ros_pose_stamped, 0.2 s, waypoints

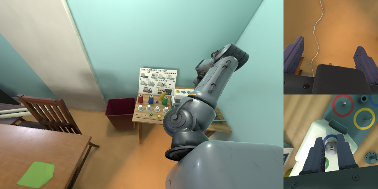R -306 -784 220, -19 -14 -97, -60 80 0, 25. L 463 -7 9, 0 0 -100, 0 -100 0, 94. Base. Head -86 44. Camera 166 -82 798, 5 -72 -69, -100 -7 0
right_pose: {position: {x: -0.3059, y: -0.7836, z: 0.2202}, orientation: {x: 0.314, y: -0.941, z: 0.037, w: 0.116}}
right_gripper: {position: 0.0246}
left_pose: {position: {x: 0.4633, y: -0.0069, z: 0.0091}, orientation: {x: 1.000, y: 0.000, z: 0.000, w: 0.000}}
left_gripper: {position: 0.0940}
base: {forward: 0.0000, left: 0.0000, turn_left: 0.000}
head: {pan: -1.501, tilt: 0.765}

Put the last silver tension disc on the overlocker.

right_pose: {position: {x: -0.3049, y: -0.7835, z: 0.2202}, orientation: {x: 0.315, y: -0.941, z: 0.037, w: 0.116}}
right_gripper: {position: 0.0005}
left_pose: {position: {x: 0.4632, y: -0.0071, z: 0.0090}, orientation: {x: 1.000, y: 0.000, z: 0.000, w: 0.000}}
base: {forward: -0.0001, left: 0.0000, turn_left: 0.000}
